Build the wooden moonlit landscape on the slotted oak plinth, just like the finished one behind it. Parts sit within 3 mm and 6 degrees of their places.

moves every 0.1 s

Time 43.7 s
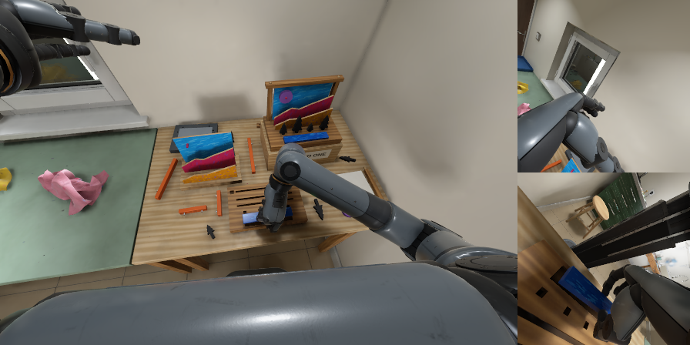C557 R506645303458590511502513401012t517527608i526565609m506545564r486543556e594605272 L445528328544537582588497454096t517513622i529394623m506393625r482393621e377526226 E496557

R500502500499500500500
R500505500499501500500
R500506500498501499500
R500506500498501499500
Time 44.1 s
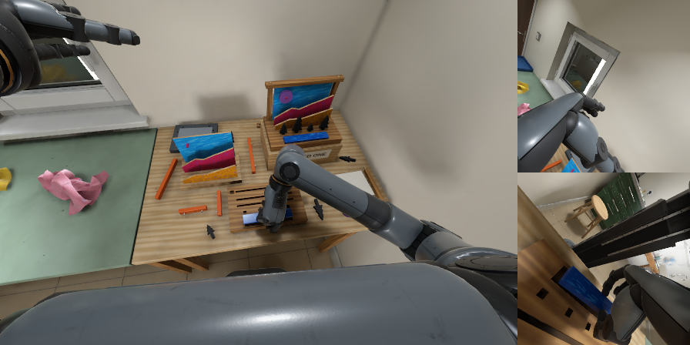C557 R506647303459591509501511401012t517527608i526565609m506545564r486543556e593605272 L445528328544537582588497454096t517513622i529394623m506393625r482393621e377526226 E496557

R500505500499502500500
R501505499499502500500
R501505499498501499500
R500504500
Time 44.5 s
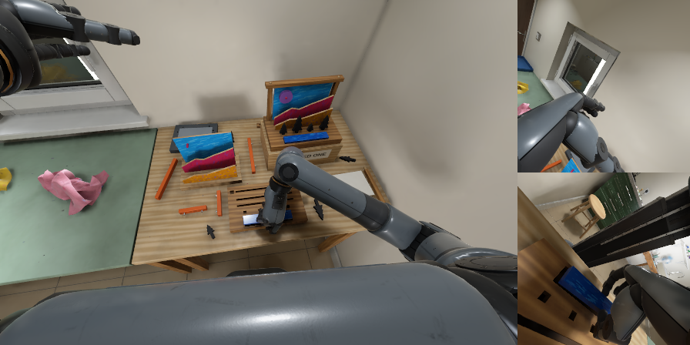C557 R507649302459591508499509400012t517527608i526565609m506545564r486543556e593606271 L445528328544537582588497454096t517513622i529394623m506393625r482393621e377526226 E496557

R500503501
R500503500t501505498i500497500
R500503500t499495502i500504505m500499505r500498505
R501502500t499498502i500501505m500499511r500497511
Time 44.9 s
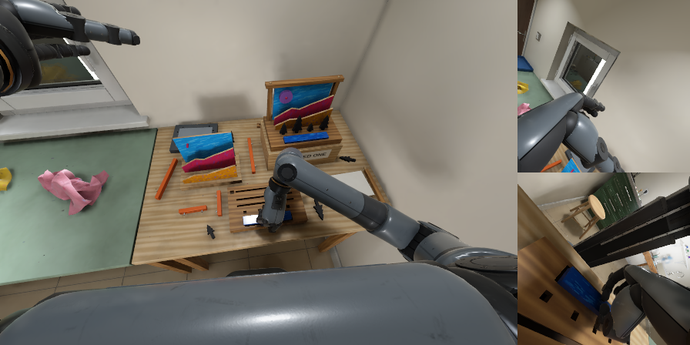C557 R507650303460591508499508400000t518535605i525555605m506545564r486543557e593606271 L445528328544537582588497454096t517513622i529394623m506393625r482393621e377526226 E496557

Rt499500503i500500504
R500501501i500498502
R499501501t500503501i500497501
Rt500504500i500497501
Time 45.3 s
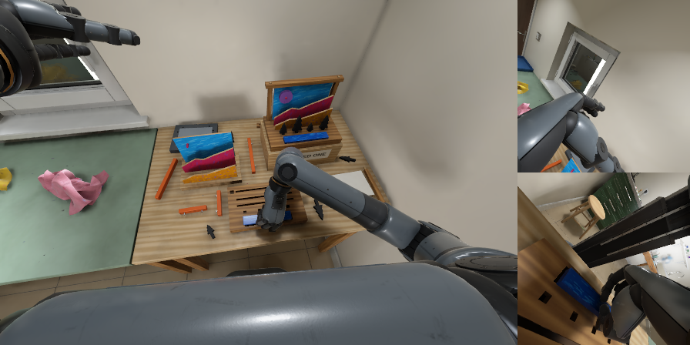C557 R507650303460591508499508400000t517535607i525554608m506544574r487540567e593606272 L445528328544537582588497454096t517513622i529394623m506393625r482393621e377526226 E496557

Rt500504500i500497501
Rt500504500
R500501501t500504500
R500498501t500499500i500501501
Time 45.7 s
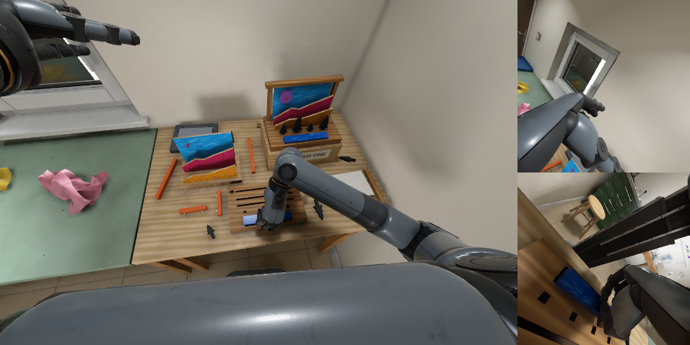C557 R506649302460591508499508400000t517539607i524551608m506544574r487540567e593606272 L445528328544537582588497454096t517513622i529394623m506393625r482393621e377526226 E496557

R500498501t500497500i500502501
Rt500491501i501509501
R500499500t500485500i501517500
Rt500486501i502517500
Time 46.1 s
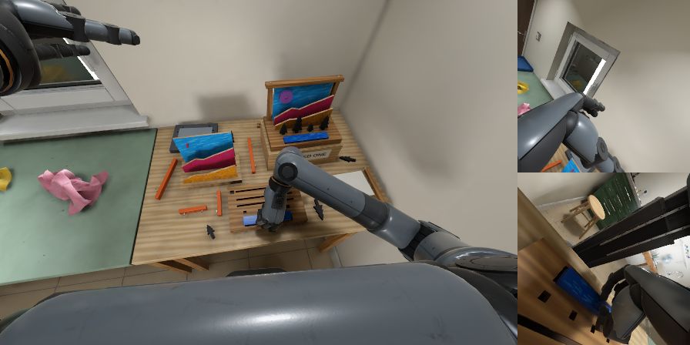C557 R507649302460591508499508400004t517531608i525560609m506544574r487540567e593606272 L445528328544537582588497454096t517513622i529394623m506393625r482393621e377526226 E496557

Rt500489501
Rt500495500
Rt500498499
hold
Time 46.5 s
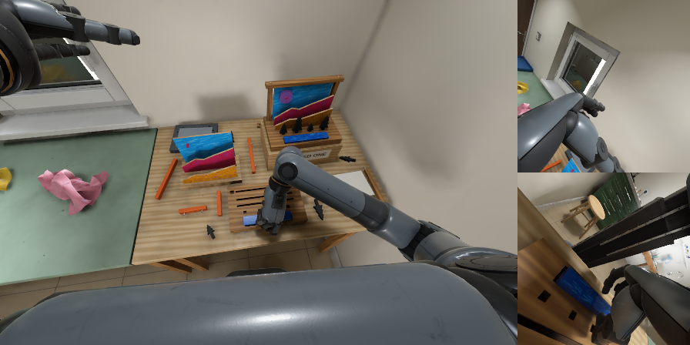C557 R506649302460591508499508400020t517521608i526571609m506544574r487540567e593606272 L445528328544537582588497454096t517513622i529394623m506393625r482393621e377526226 E496557

R501500501497499500500
R501500502491497499500
R501501503491497498500e495494518
R500503502495498499500e501491515
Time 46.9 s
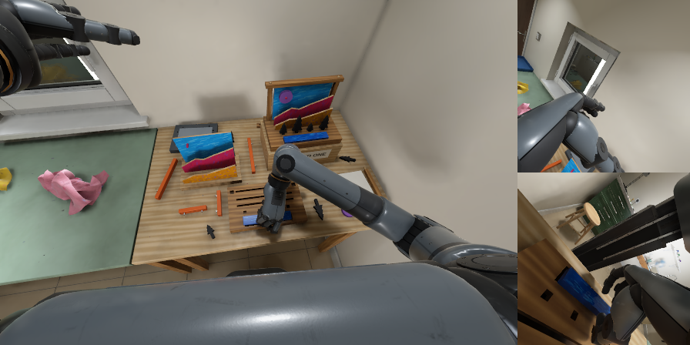C557 R507649303461592498503499400020t517521608i526571609m506544574r487540567e591605276 L445528328544537582589497454096t517513622i529394623m506393625r482393621e377526226 E496557

R500505501
R500506500
R500506499
R500505499
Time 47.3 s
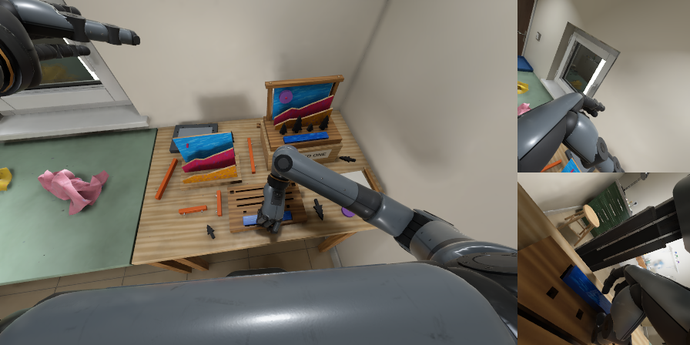C557 R507652303461592496503498400020t517521608i526571609m506544574r487540567e591604277 L445528328544537582588497454096t517513622i529394623m506393625r482393621e377526226 E496557

R500504500
hold
hold
hold
R500500501t500503500i500498500
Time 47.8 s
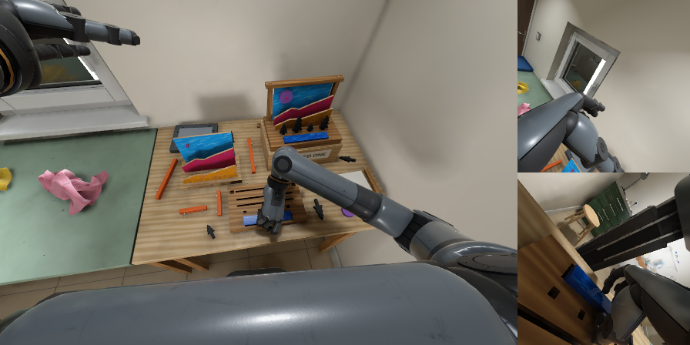C557 R507652303461592496503497400020t517521608i526571609m506544574r487540567e591604277 L445528328544537582588497454096t517513622i529394623m506393625r482393621e377526226 E496557

Rt500505500i499496500
hold
Ri499496500
Rt500502500i499496500
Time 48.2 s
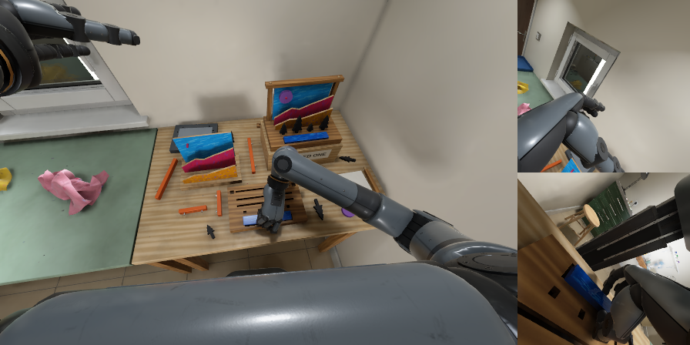C557 R507652303461592497503498400014t517525608i526567609m506544574r487540567e591604277 L445528328544537582588497454096t517513622i529394623m506393625r482393621e377526226 E496557

Rt500498500i500499500r500500499
Rt501501499i500498499m500500498r500500497
Rm500500497
Rt501503499i500497499r500500497
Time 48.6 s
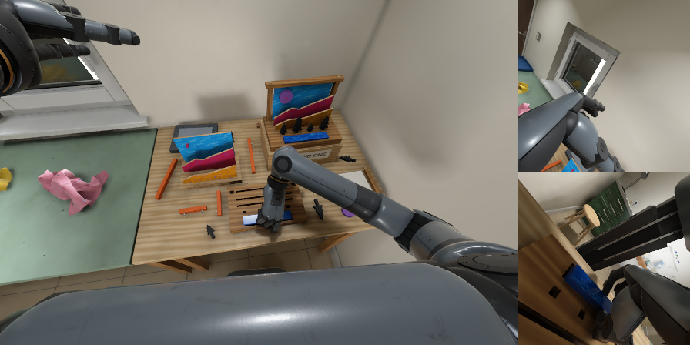C557 R507652303461592497503498400013t518525607i526566608m506544572r487540564e591604277 L445528328544537582588497454096t517513622i529394623m506393625r482393621e377526226 E496557

Rt500502500i500498500m500500497r500500497
R501499500m500500497
R502499500m500500497r500501498
R502500499t500502499i500497499
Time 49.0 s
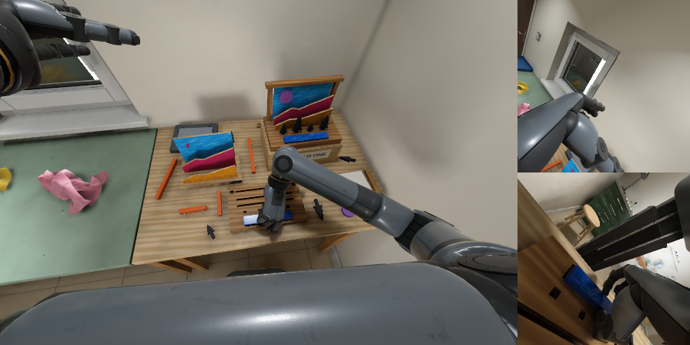C557 R507652303461592497503498400013t517525608i526566609m506544569r487541561e591604277 L445528328544537582588497454096t517513622i529394623m506393625r482393621e377526226 E496557

R503500499
R503500499
hold
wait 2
R501500500t500501500i500499500
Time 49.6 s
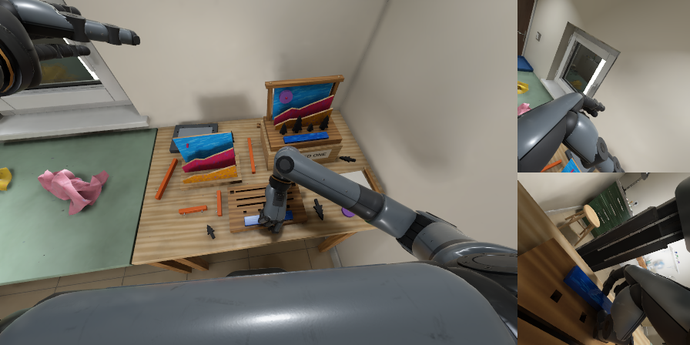C557 R508652303461592497503498400013t517526608i526566609m506544568r487541561e592604276 L445528328544537582588497454096t517513622i529394623m506393625r482393621e377526226 E496557

Rt499500500i500499500
Rt500499500i500501500
Rt500498500i500502500
Rt500497500i500503500
Rt500497500i500503500
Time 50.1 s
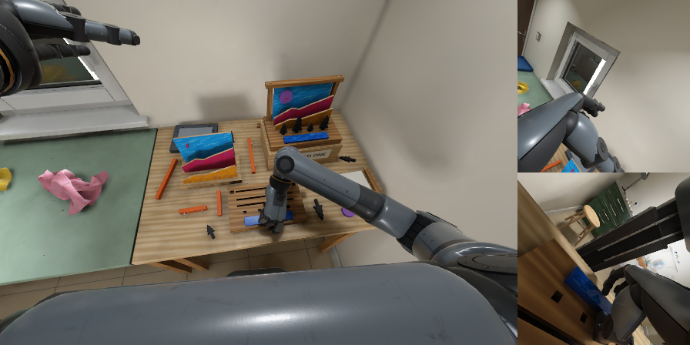C557 R508652303461592497503498400017t516523608i526568609m506544568r487541561e592603276 L445528328544537582588497454096t517513622i529394623m506393625r482393621e377526226 E496557

Ri500504500
hold
R500500499
R500500497
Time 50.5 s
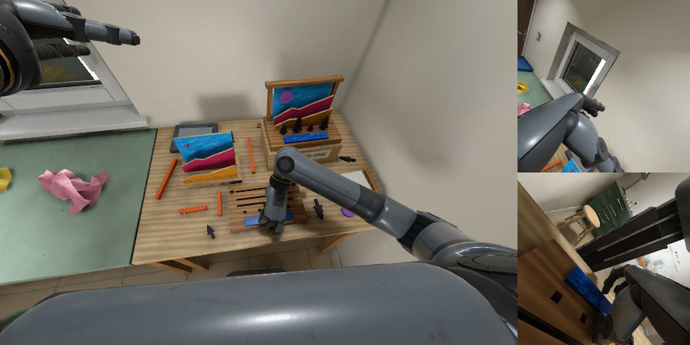C557 R508652302461592497503498400020t516522608i526571609m506544568r487541561e592603276 L445528328544537582588497454096t517513622i529394623m506393625r482393621e377526226 E496557

R500500495
R501500495t501500500m500500501r500500501
Rm500500503r500499502
hold
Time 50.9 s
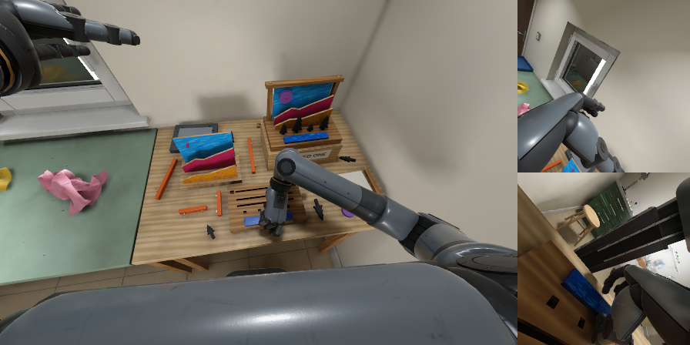C557 R509652301461592497503498400020t517521608i526571609m506544570r487541562e593604275 L445528328544537582588497454096t517513622i529394623m506393625r482393621e377526226 E496557

Rt501501499
R500500500
R500500501
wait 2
Rt501501500
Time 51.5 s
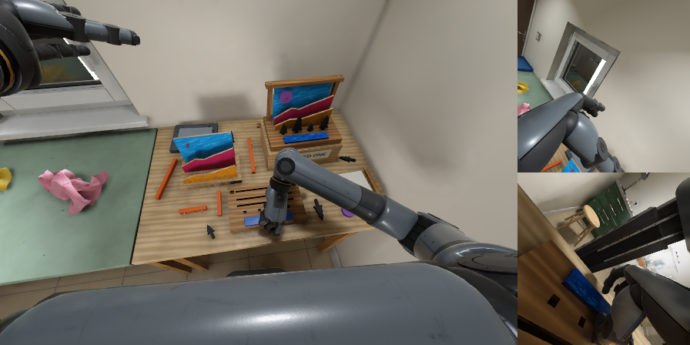C557 R509652301461592497503498400020t517521607i526571609m506544571r487540563e593604276 L445528328544537582588497454096t517513622i529394623m506393625r482393621e377526226 E496557

Lm500507500r500502500
Lm500533495r502520501
Lm500555474r504551488
Li500501500m500552458r505562459
